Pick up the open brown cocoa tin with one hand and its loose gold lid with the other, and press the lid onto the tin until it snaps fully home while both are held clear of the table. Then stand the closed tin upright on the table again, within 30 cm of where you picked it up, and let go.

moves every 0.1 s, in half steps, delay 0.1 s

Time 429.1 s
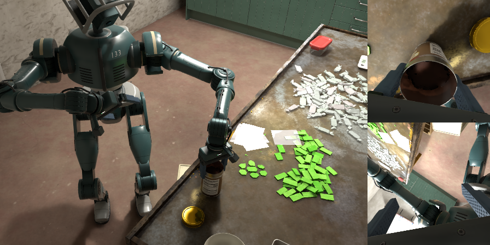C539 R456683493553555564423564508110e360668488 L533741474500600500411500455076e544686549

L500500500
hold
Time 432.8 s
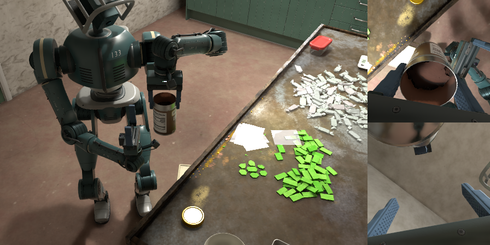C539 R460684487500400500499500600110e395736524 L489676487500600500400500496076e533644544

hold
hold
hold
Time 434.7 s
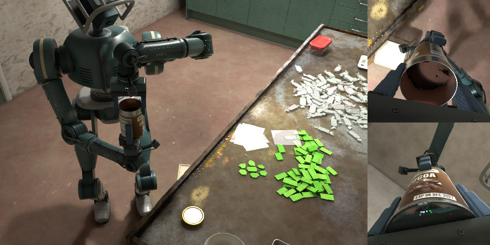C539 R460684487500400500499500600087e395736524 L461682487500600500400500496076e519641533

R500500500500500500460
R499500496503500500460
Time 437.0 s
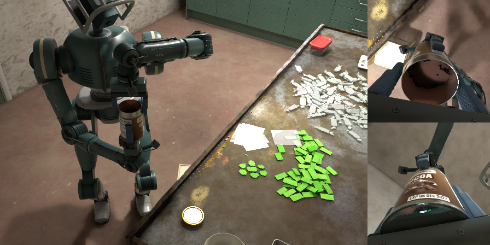C539 R460685487500400500498500600076e395736524 L461683486500600499400500496090e519642533

L499484501500500500520
L499456504
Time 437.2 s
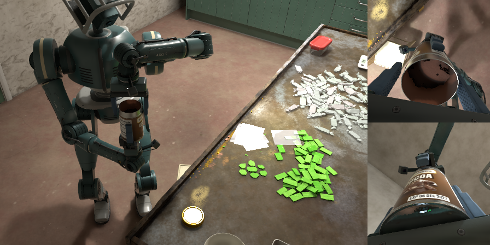C539 R460685487500400500498500600076e395736524 L461682486500600499400500496095e519641533

L511440495
L536442476500498500500
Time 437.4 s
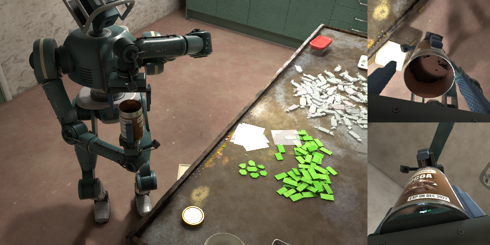C539 R460685487500400500498500600076e395736524 L461677486500600499400500496110e518640533

L560462456500496500500
L577484442497496500500
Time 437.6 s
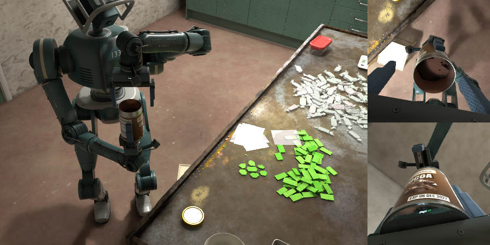C539 R460685487500400500498500600076e395736524 L466671483500600499400500495110e517639533

L583506436497494500500e510512499
L583524436497492500500e510516496
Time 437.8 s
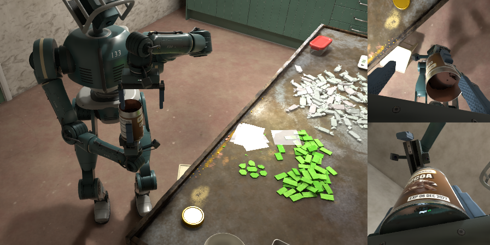C539 R460685487500400500498500600076e395736524 L474670476500600498400500493110e518639533

L573544443496494499500
L562568451496494499500
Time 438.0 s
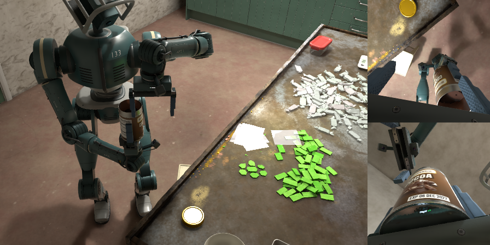C539 R460685487500400500498500600076e395736524 L483673470500600498400500490110e519641533

L549586461496494499500
L539596468496494499500
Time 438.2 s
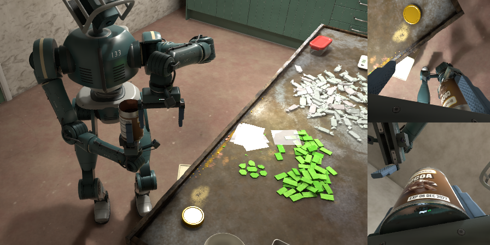C539 R460685487500400500498500600076e395736524 L489681465500600497401500488110e521645532

L533598474496494499500e521538499
L531600475497494500500
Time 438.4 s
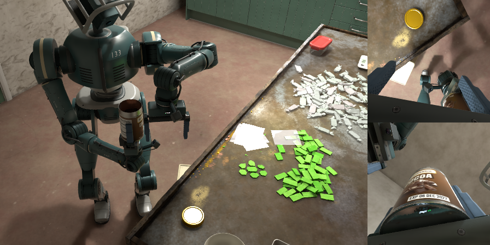C539 R460685487500400500498500600076e395736524 L493691462501600495401500486110e523650531

L531600475497494500500
L534600475497494500500
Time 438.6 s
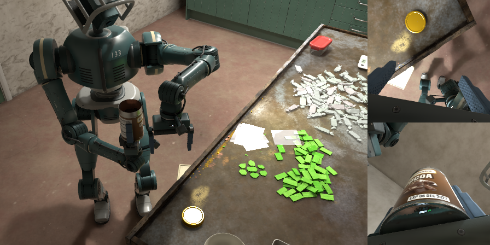C539 R460685487500400500498500600076e395736524 L496702459501600495401500484110e525654531

L533600474497494500500
L533600474497494500500e503540492
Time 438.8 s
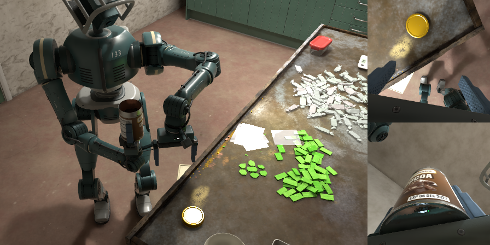C539 R460685487500400500498500600076e395736524 L500713457501600494402500482110e527659530

L531600475
L531598475497496500500
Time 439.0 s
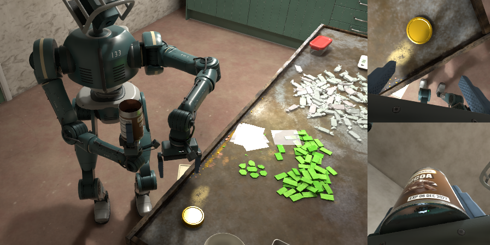C539 R460685487500400500498500600076e395736524 L503723454501600493402500480110e527664529

L531596475496494499500
L530588476496494499500
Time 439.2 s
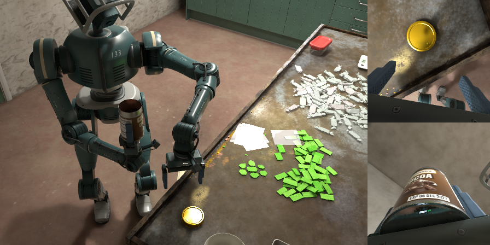C539 R460685487500400500498500600076e395736524 L507734451501600492402500479110e526669528

L524574482499496499500
L519556488499498499500
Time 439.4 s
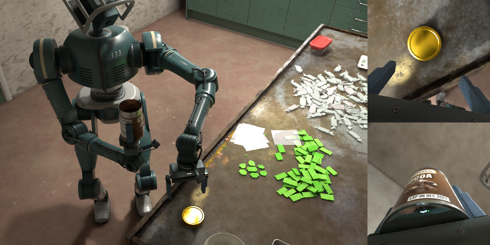C539 R460685487500400500498500600076e395736524 L509743449502600491403500477110e525674526

L511534492499498499500
L504514496
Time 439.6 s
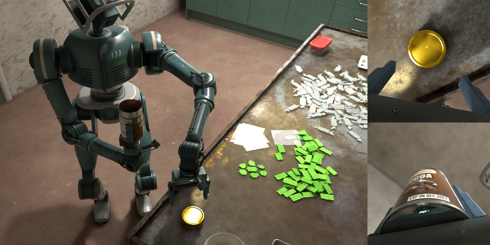C539 R460685487500400500498500600076e395736524 L511749448502600491403500477110e524678525

hold
hold
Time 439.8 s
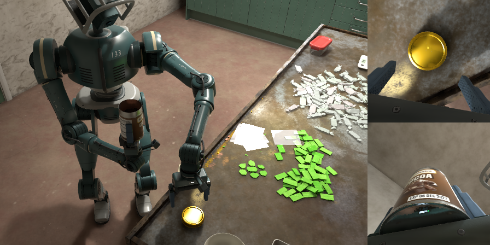C539 R460685487500400500498500600076e395736524 L511750447502600491403500476110e524679525

hold
hold
L510516485499498501494
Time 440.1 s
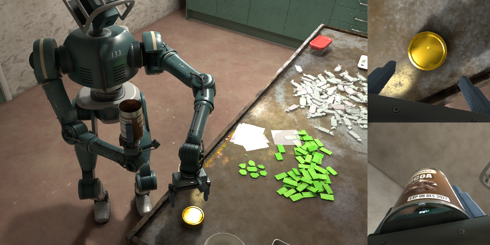C539 R460685487500400500498500600076e395736524 L511749447503600491403500476110e524679525

L517536469
L516552468499498501500
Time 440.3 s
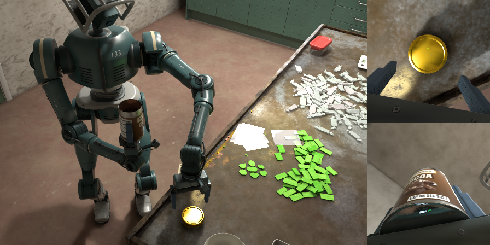C539 R460684487500400500498500600076e395736524 L513752445502600491403500475104e523680524

L510552476
L507546487499498499500
